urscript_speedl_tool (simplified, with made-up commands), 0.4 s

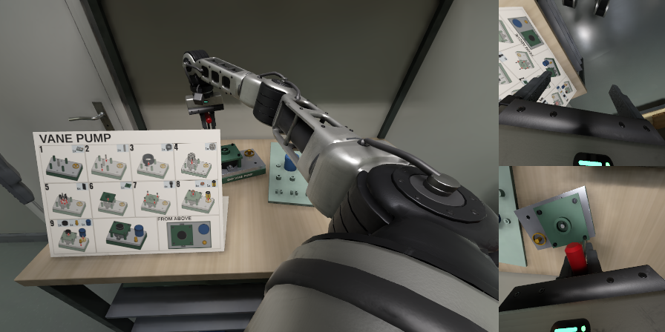R -139 267 581, 4 100 1, -95 5 -31, 17. L -309 149 105, 0 100 0, -61 0 -79, 110. Base. Head -52 36. Camera 438, 0 59 81, 100 0 0

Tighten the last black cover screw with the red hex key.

right: speedl(in_tool([0.000, 0.001, 0.008, 0.00, 0.00, 0.00]), a=5)
right: rq_move(255)
left: speedl(in_tool([0.000, 0.000, 0.000, 0.00, 0.00, 0.00]), a=5)
left: rq_move(0)
set_base([0.000, 0.000, 0.000])
set_head([0.00, 0.00])
